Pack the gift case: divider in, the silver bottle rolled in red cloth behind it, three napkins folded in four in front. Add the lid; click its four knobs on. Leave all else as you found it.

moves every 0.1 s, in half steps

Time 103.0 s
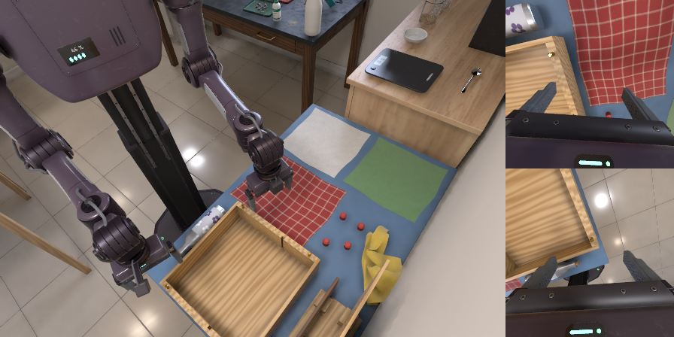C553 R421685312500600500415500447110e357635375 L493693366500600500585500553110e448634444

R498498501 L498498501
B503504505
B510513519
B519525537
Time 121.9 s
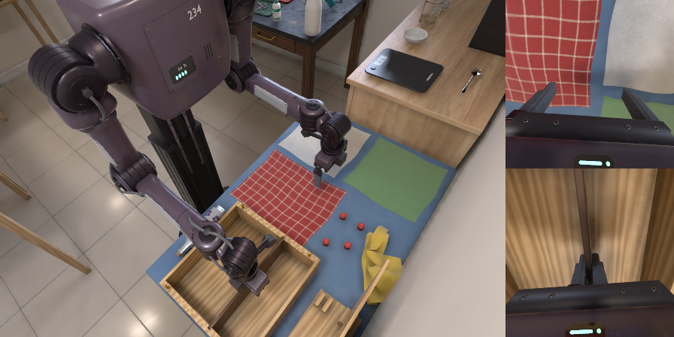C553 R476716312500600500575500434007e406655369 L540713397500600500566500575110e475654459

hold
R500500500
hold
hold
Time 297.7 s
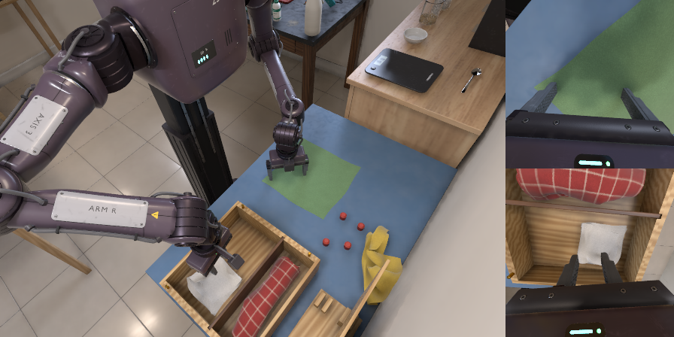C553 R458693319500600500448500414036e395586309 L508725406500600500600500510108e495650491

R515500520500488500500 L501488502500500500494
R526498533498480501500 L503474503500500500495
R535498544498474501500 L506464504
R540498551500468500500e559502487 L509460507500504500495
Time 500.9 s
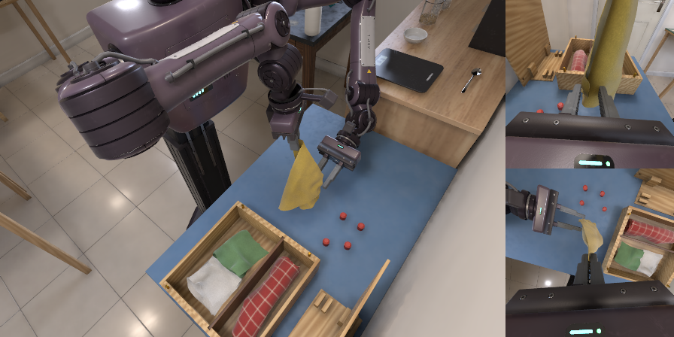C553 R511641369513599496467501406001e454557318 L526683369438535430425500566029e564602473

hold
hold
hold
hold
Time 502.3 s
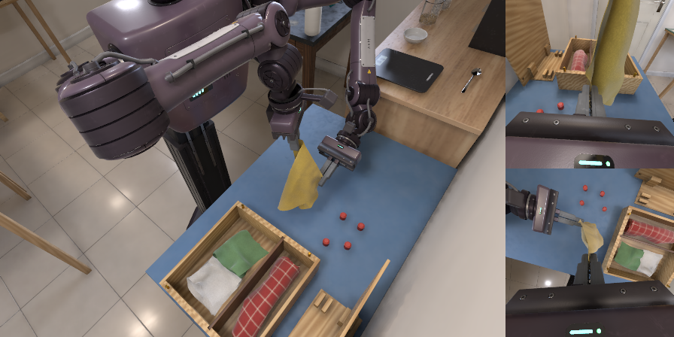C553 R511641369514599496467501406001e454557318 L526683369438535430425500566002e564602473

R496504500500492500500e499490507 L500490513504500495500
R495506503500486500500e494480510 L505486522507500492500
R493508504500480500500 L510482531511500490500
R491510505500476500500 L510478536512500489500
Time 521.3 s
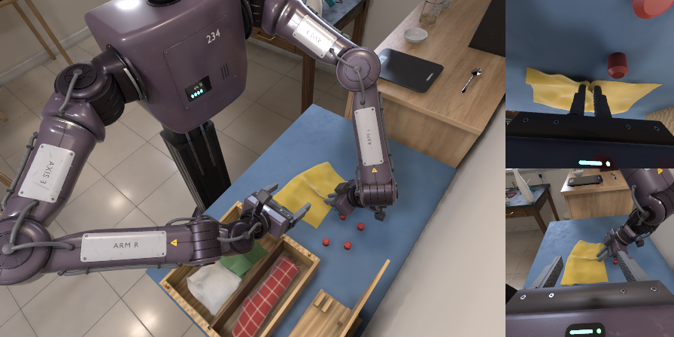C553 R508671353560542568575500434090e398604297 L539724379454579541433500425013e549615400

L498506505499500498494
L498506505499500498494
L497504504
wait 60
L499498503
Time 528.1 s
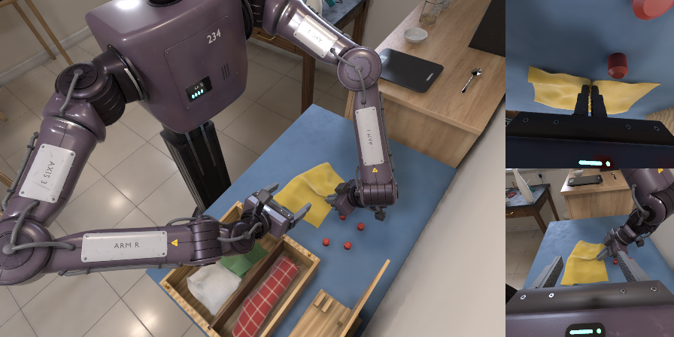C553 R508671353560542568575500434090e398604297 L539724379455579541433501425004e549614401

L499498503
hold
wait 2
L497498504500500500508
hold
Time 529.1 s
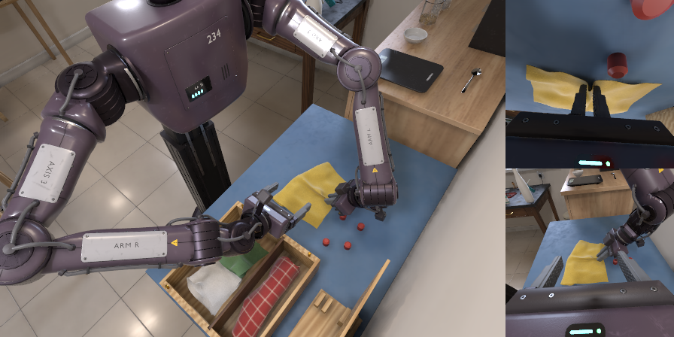C553 R508671353560542568575500434090e398604297 L539724379455579542433501425010e549614400

L497500504500500500495
hold
hold
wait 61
L498500505498498501517
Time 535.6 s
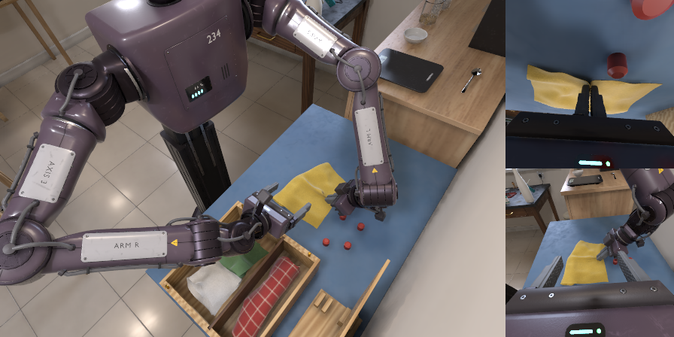C553 R508671353560542568575500434090e398604297 L539724379455579542433501425003e548614400

hold
L497500504
hold
hold
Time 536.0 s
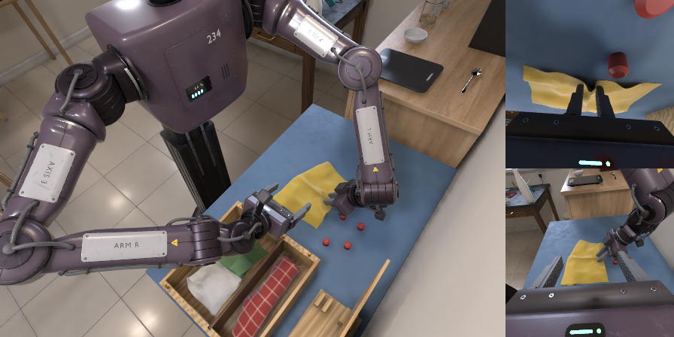C553 R508671354560542568575500434090e398604297 L539724379454579541434500425020e549614401

hold
hold
L500504504
L500506504
hold
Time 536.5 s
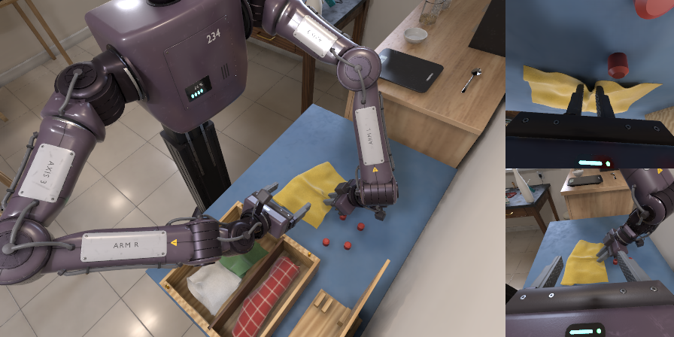C553 R508671354560542568575500434090e398603297 L539724379454579541434500425019e549615401

L500506504499502498490
L500506504499502498490
L500506504500500500490
hold
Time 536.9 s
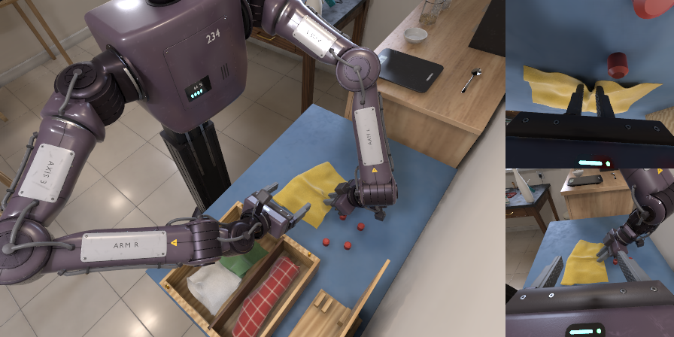C553 R508671354560542568575500434090e398604297 L539724379454578541434500425019e548615400

hold
L497506504499500498495
L497506504499500498495
hold
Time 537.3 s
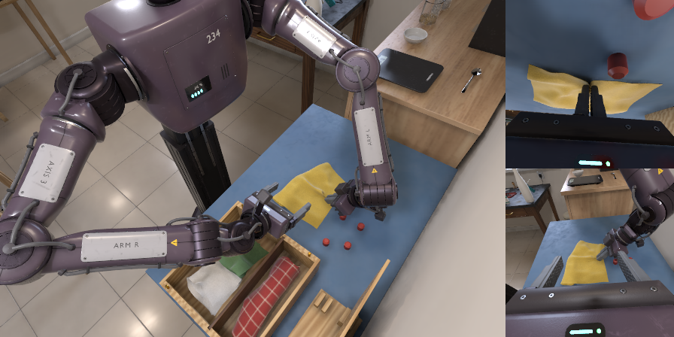C553 R508671354560542568575500434090e398604297 L539724379454579541434501425003e548615400

hold
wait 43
L498502505497500499500
L498494505
L498482505497500499500
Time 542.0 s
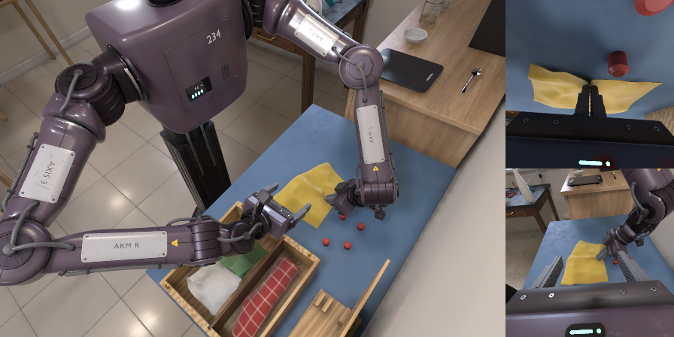C553 R508671353560542568575500434090e398604297 L539723380454579541434500425003e550614401

L498470505496500497500
L497466504496500497500
L496468505496500497500
L497476504
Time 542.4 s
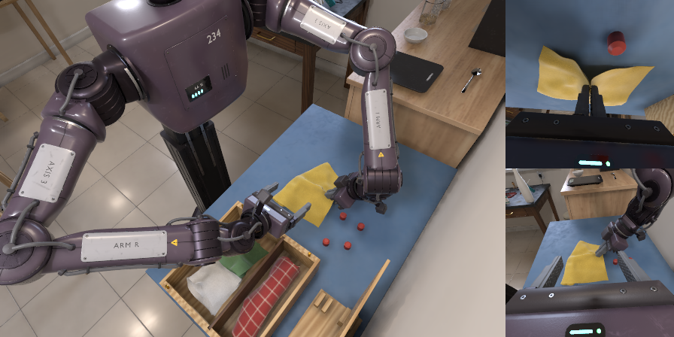C553 R508671354560542568575500434090e398604297 L538716380456581538434500425003e556608407

L499484503
L499492503
hold
hold
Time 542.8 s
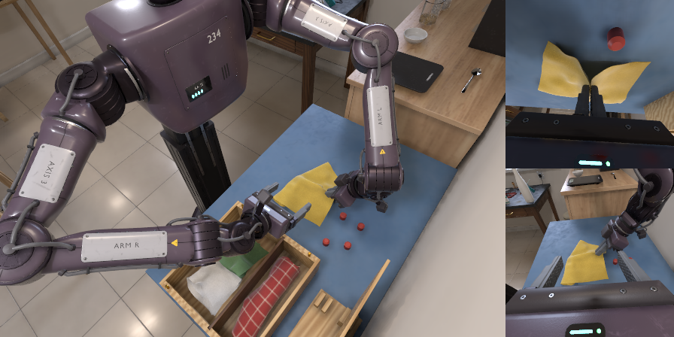C553 R508671353560542568575500434090e398604297 L538715380456581538434500425003e556606408

L497490506496500497500
L495478507493502495500
L492462511489504492500
L489448513486506487500
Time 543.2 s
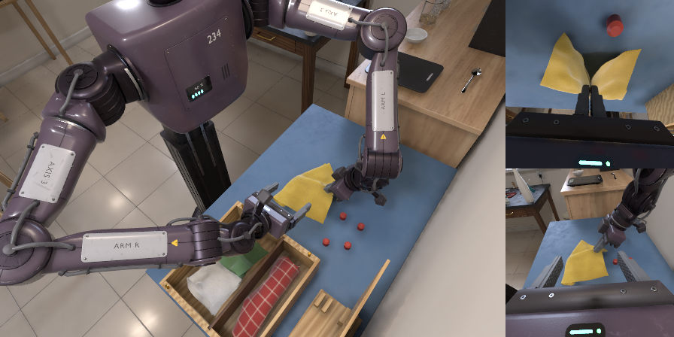C553 R508671353560542568575500434090e398604297 L537709381461586534432498427003e561602414

L487438514484508486500
L487436514482508487500
L489442513483510489500
L492450511485514492500
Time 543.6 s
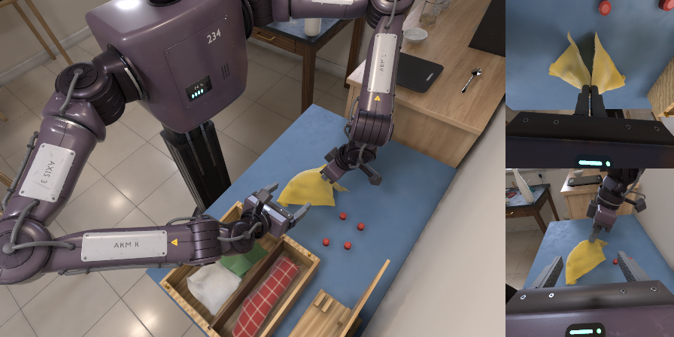C553 R508671354560542568575500434090e398604297 L535696384472593524426496432003e567592427

L497456508485518497500
L498460505486520498500
L498464505486522498500
L498464505485522497500e501472524
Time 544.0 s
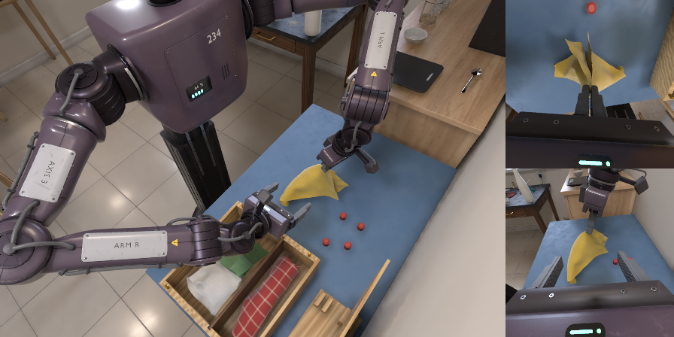C553 R508671354560542568575500434090e398604297 L535687385477596517417490446003e568586435

L500464504485522497500
L500464504486522498500
L498464505486522498500
L498464505486522498500
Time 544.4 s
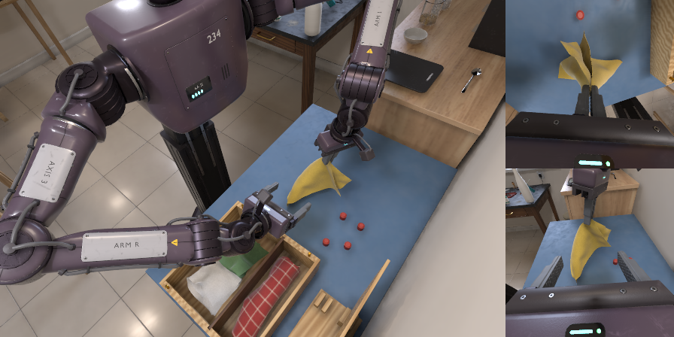C553 R508671354560542568575500434090e398604297 L535679386482598509408486462003e569580442

L500464504486520498500
L500462504486520498500
L498462505486522498500
L498464505486522498500
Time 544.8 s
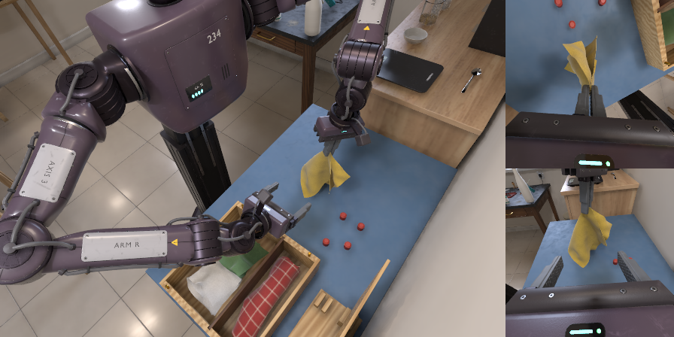C553 R508671354560542568575500434090e398604297 L535671386484599501403484480003e568577451

L500468504486522498500
L500472504487522498500
L499474503490520498500
L501476502492520497500
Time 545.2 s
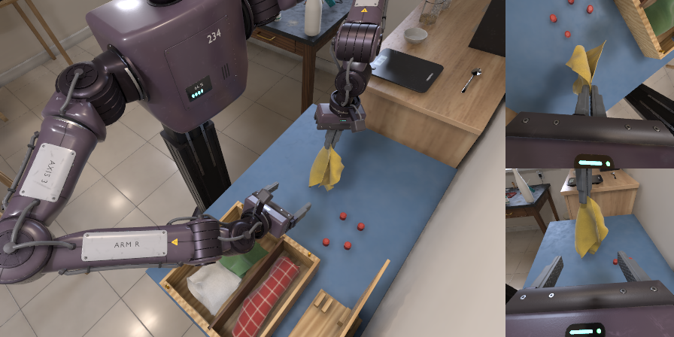C553 R508671354560542568575500434090e398604297 L535665387485599494401485497003e567576458

L499478503492522497500
L499476503490522498500e494490519
L500476504491522500500
L502476504492520497500
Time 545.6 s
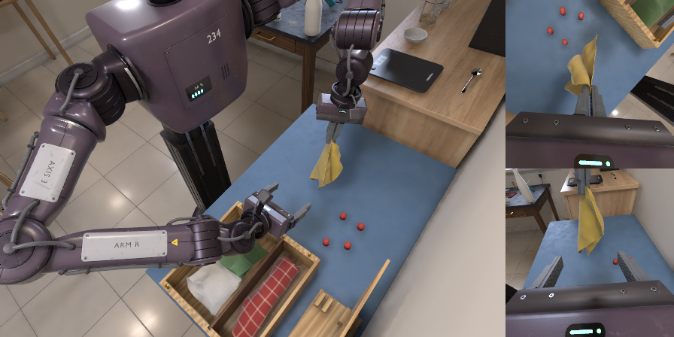C553 R508671354560542568575500434090e398604297 L536660387485598490402486515003e566575463

L499476503492520497500
L499476503490522498500
L501476502490522498500
L499478503492520497500
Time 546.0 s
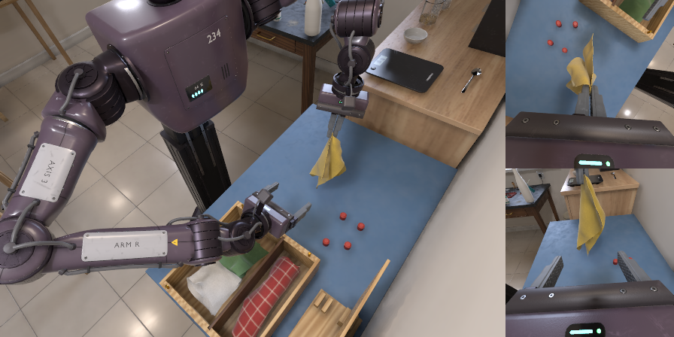C553 R508671354560542568575500434090e398604297 L536655388484598485406489532003e565575468

L497478504492520497500
L499476503490522498500
L499476503490522498500
L499476503493522499500
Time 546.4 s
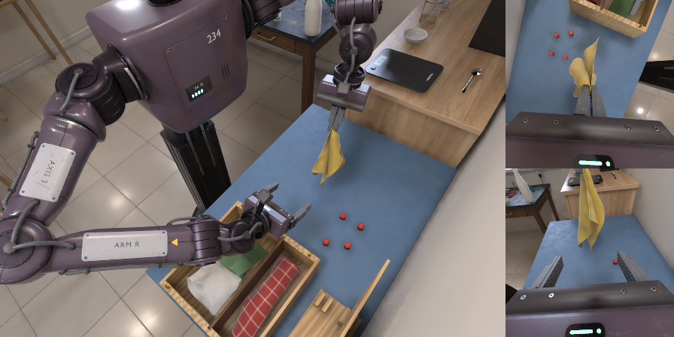C553 R508671354560542568575500434090e398604297 L536650388483597482411493546003e563576473

L499476503492522497500
L500476504490520498500
L500476504490520498500
L499478503493518499500
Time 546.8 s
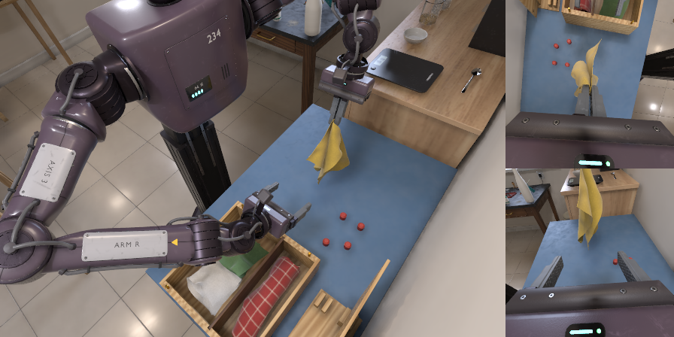C553 R508671354560542568575500434090e398604297 L537644389481596477421499561003e562577477

L498484501495514498500
L498490501497510499500
hold
hold
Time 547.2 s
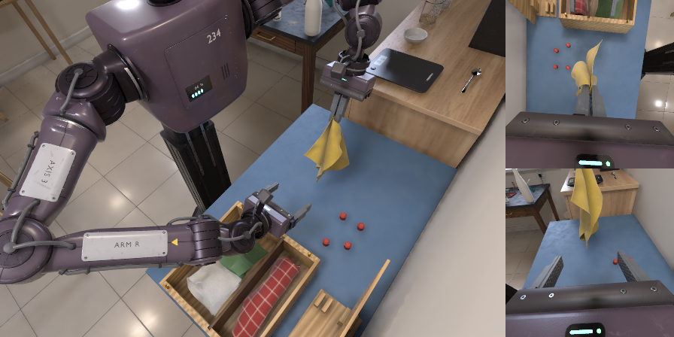C553 R508671354560542568575500434090e398604297 L537643388480595477425500566003e561577478

hold
hold
hold
L496500502
hold
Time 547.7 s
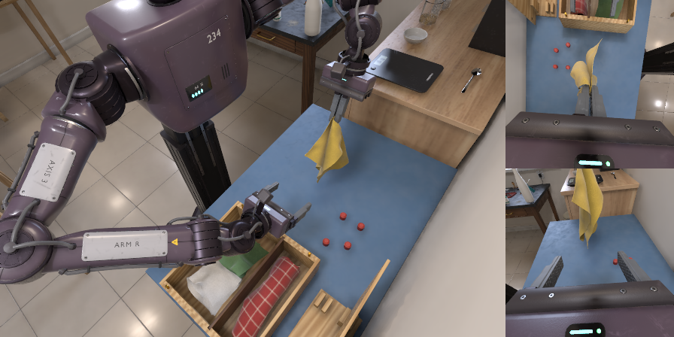C553 R508671354560542568575500434090e398604297 L537643389480595477425500566003e561577478

hold
hold
hold
hold
hold
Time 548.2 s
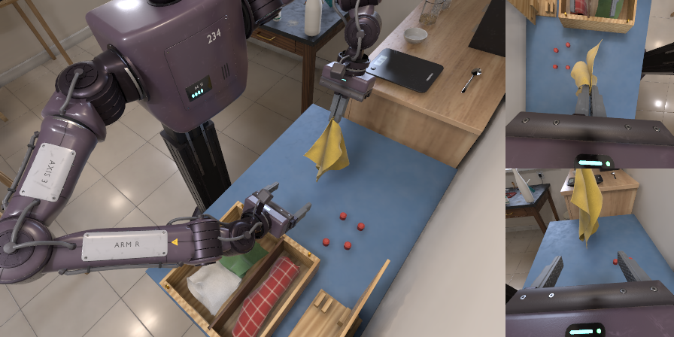C553 R508671354560542568575500434090e398604297 L537643389480595477425500566003e561577478

hold
hold
hold
hold
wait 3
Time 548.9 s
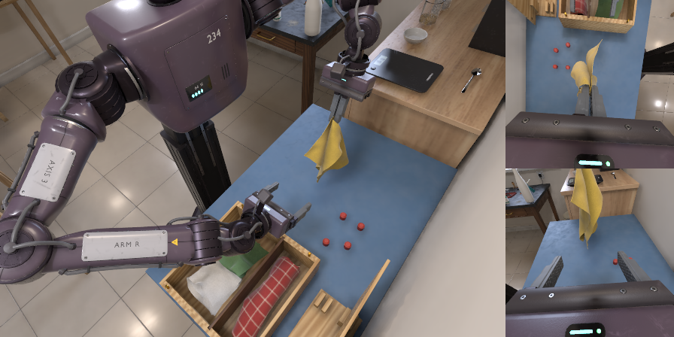C553 R508671354560542568575500434090e398604297 L537643389480595477425500566003e561577478

hold
hold
hold
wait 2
L498498501503500496500
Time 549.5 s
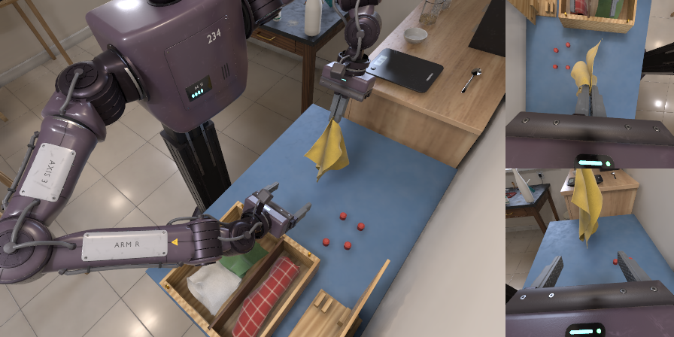C553 R508671354560542568575500434090e398604297 L537643389480595477425500566003e561577478

L498500501505500493500
L498502501512500489500e508466460
L498502501518500484500
L498502501521500480500e506442429
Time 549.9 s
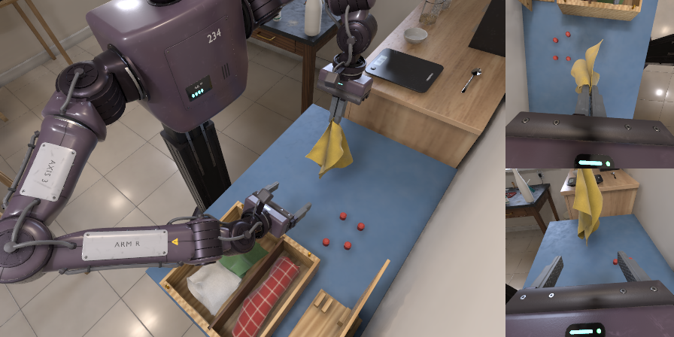C553 R508671354560542568575500434090e398604297 L537644389490599488425500566003e563570470

L499502503523500479500e499436424
L499500503523500479500e490432421
L499500503524500481500e481432417
L500500504524500481500e474438416
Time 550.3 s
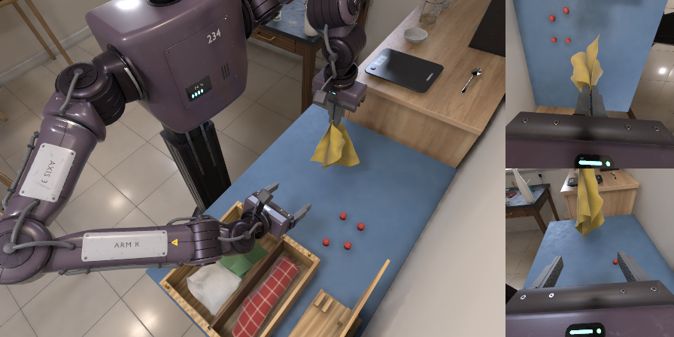C553 R508671354560542568575500434090e398604297 L537644389506600506425500566003e560556453

L500500504523500479500e467442416
L500500504523500479500e459446413
L499500503523500479500e453452414
L499498503521500480500e445458416
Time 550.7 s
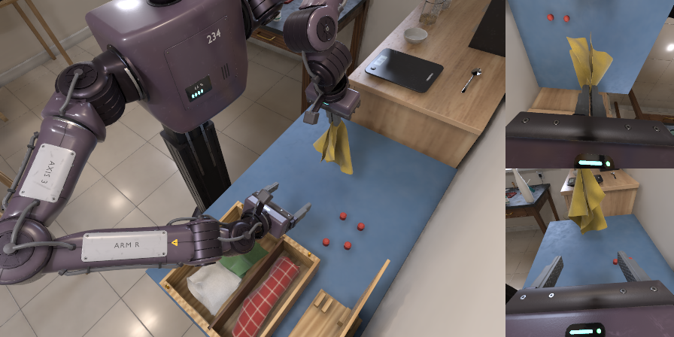C553 R508671354560542568575500434090e398604297 L538644389522595524425501566003e551544434

L500498504523500479500e440464416
L502498504524500481500e434472417
L502496504524500481500e430478422
L500496504521500480500e428484427
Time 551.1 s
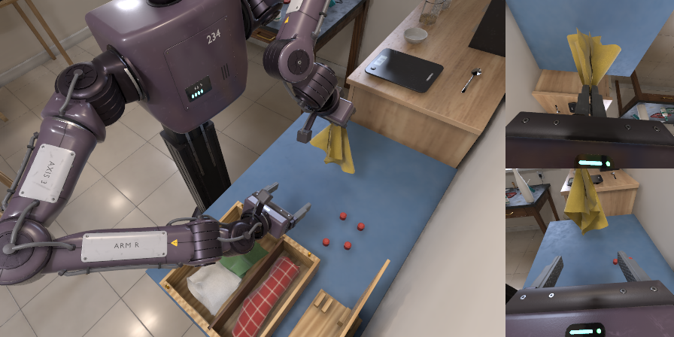C553 R508671353560542568575500434090e398604297 L538644389536584540425500566003e537537416

L500498504518502484500e430490435
L501498502514502488500e445496452
L502498504509500491500e464500469
hold
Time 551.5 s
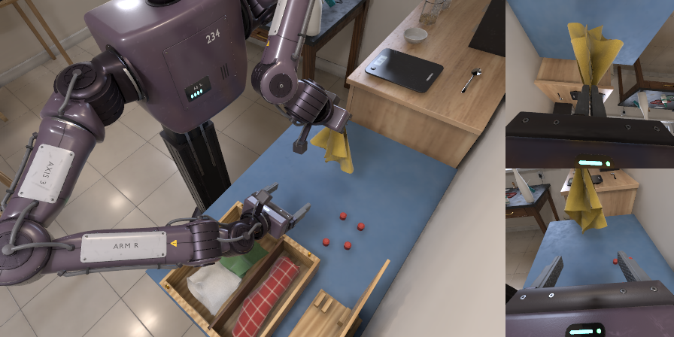C553 R508671353560542568575500434090e398604297 L538644389543577548425501566003e524535406

hold
hold
hold
hold
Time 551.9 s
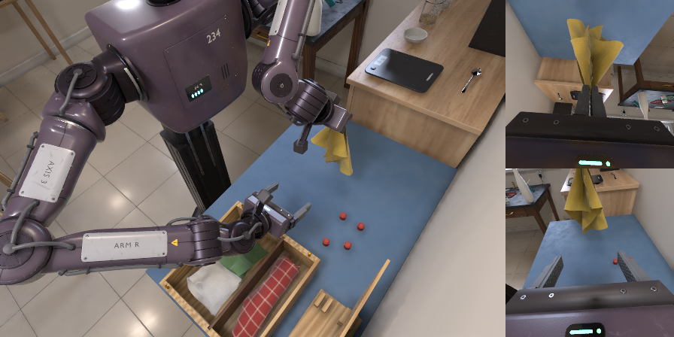C553 R508671354560542568575500434090e398604297 L538644390543577548425501566003e524535406

L500500504
hold
hold
hold
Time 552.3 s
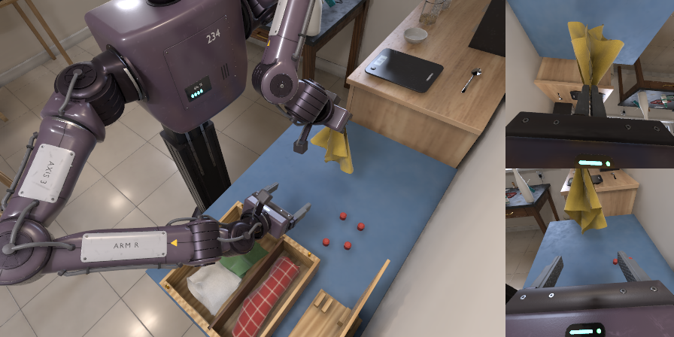C553 R508671353560542568575500434090e398604297 L538644390543577548425501566003e524535406

hold
hold
hold
hold
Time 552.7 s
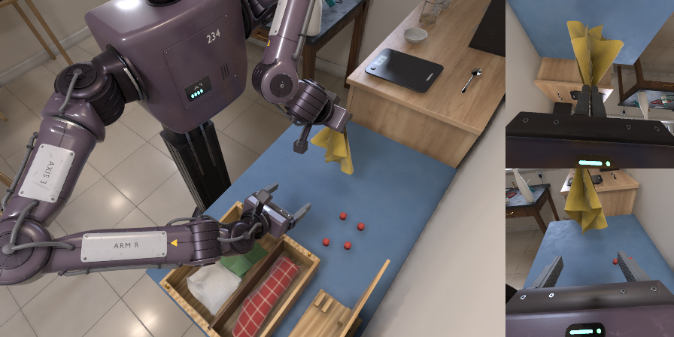C553 R508671353560542568575500434090e398604297 L538644390543577548425501566003e524535406

hold
hold
hold
hold
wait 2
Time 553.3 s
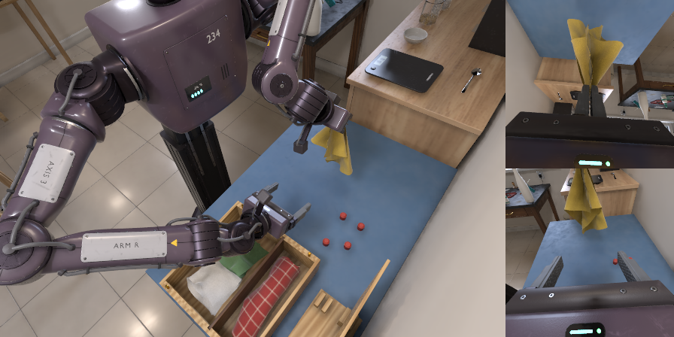C553 R508671353560542568575500434090e398604297 L538644390543577548425501566003e524535406

R504498507502500499500 L499498503498500501500
R508498511503500496497 L499498503497500504500
R516496521504500495500 L500498504494500505500
R523496526508500494500 L502498504490500507500
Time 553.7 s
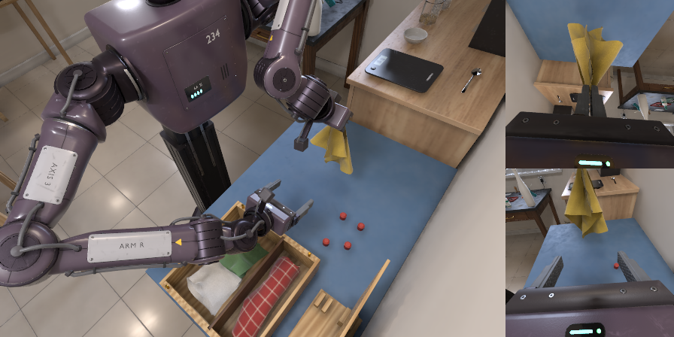C553 R510670356561538569575500434089e400605297 L538643390540580545425501566003e526534408

R526496529509500491500 L502498504489500508500
R528494533509500491495 L500498504489500510500
R527494533510502493500 L499498503489500510500
R526494532509502491500 L499496503489500510500
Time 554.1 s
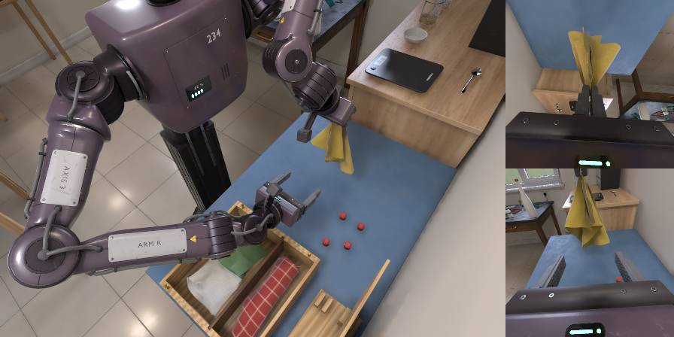C553 R517669363564528572575500434082e405611298 L538643390534586538425500566003e531533416

R525494530509500491500 L499496503490500507500
R523496526510500493497 L499496503490500507500
R516496521506500495500 L499498503492500506500
R509496513503500496500
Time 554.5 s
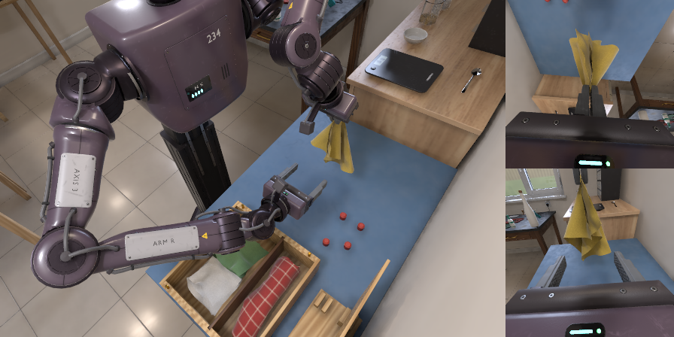C553 R521669368565521573575500434079e410616299 L538643390530590533425501566003e535532423

R504498507 L498498501498500501500
R499498503502500499500
hold
hold
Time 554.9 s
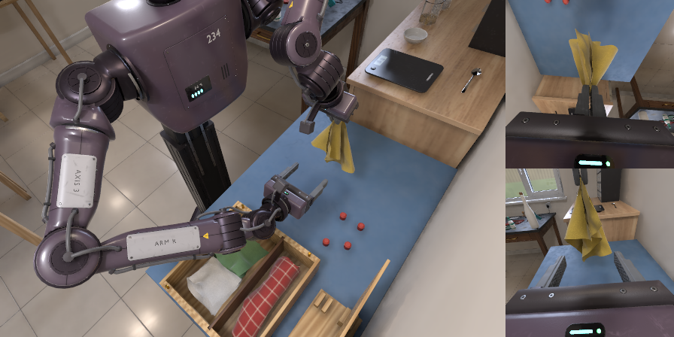C553 R522668368565520573575500434079e410616299 L538643390529590532425501566003e535532423

hold
hold
hold
hold
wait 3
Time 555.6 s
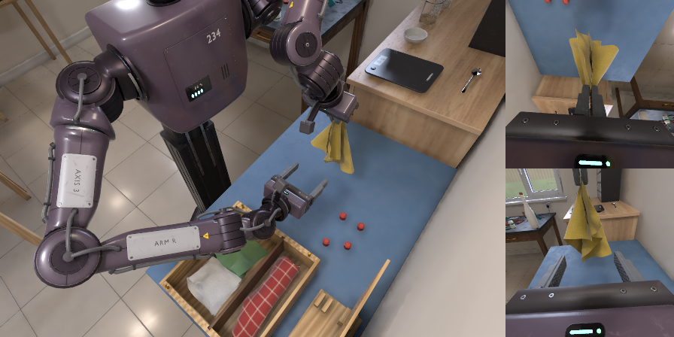C553 R522668368565520573575500434079e410616299 L538643390529590532425501566003e535532423

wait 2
R499498503498500501500 L500500504498500501500
L500500504497500504500
R498496501496500502500 L501500506494500505500
R498494501494500505500 L502500508489500506500e527508533
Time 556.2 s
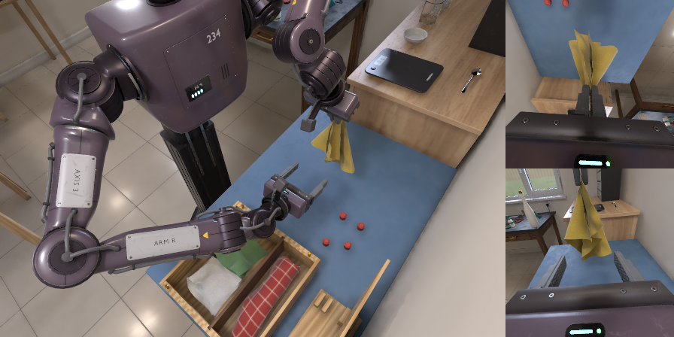C553 R521668368565522573575500434079e410616299 L539643390527591530425501566003e537532426

R497494504494500505500 L504500507488500506500e535514540
R497492504494500505500e506482495 L504502507488500506500e535518540
R498492501494500505500 L504502507488502506500e534520543
R498492501494500505500 L503500505487502509500e532520544
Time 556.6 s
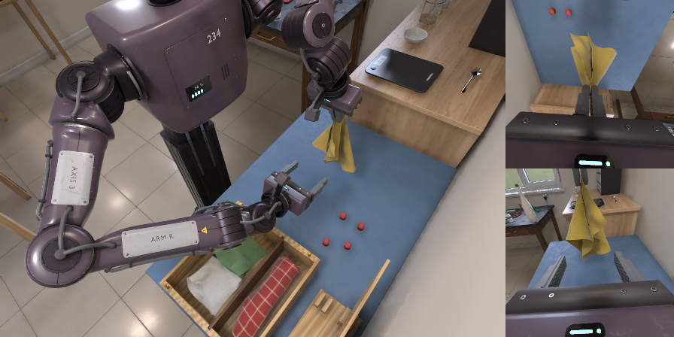C553 R521666368564528572575500434079e410612298 L540643391522595521425503566003e544536436

R496494502494500505500 L501500506489500508500e530522545
R496492500493500504500 L502500508488500506500
R496492500493500504500 L502500508488500506500
R496492502494500505500 L503498505488500506500
